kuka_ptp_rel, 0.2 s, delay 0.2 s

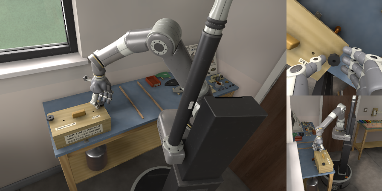R joints -89 33 -34 103 8 60 60, 308 481 135, 0 0 -100, 85 -53 0, 43, tips 0 -34 176, 30 31 178, 0 32 178, -30 31 178. Torso joints 820. Base. Camera -501 416 866, 75 -17 -63, -13 -99 11

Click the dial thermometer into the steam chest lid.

PTP_REL {A1 0.38, A2 -1.90, A3 -0.07, A4 -1.78, A5 -3.28, A6 3.77, A7 -2.38}
GRIP(42.6)
